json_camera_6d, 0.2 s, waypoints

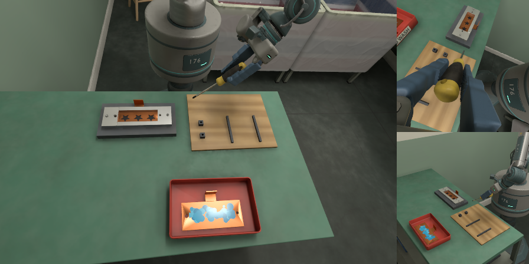R 91 -187 644, -68 52 52, -25 -82 51, 31. Base. Camera 604, 11 -52 -85
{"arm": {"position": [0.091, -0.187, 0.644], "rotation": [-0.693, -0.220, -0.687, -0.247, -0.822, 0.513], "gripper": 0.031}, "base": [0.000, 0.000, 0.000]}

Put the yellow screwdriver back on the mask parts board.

{"arm": {"position": [0.121, -0.180, 0.678], "rotation": [-0.514, -0.337, -0.789, -0.227, -0.833, 0.504], "gripper": 0.000}, "base": [0.000, 0.000, 0.000]}
